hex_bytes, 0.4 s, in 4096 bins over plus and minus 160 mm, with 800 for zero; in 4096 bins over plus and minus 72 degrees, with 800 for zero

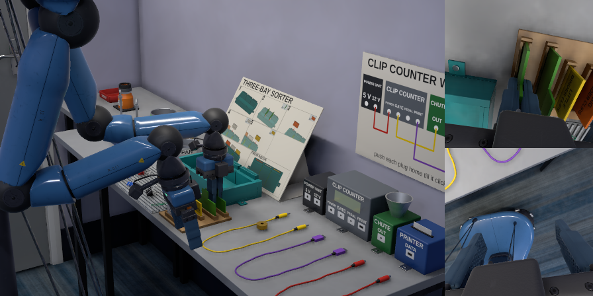R -75 713 1373, 19 98 7, 35 0 -94, 94. L -19 805 1766, 0 100 0, -85 0 -53, 6. Base. Camera 851, 0 35 94, 100 0 0

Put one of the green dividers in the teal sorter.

8008008008008008000007F27FD4AF8028027F2FFF800800800
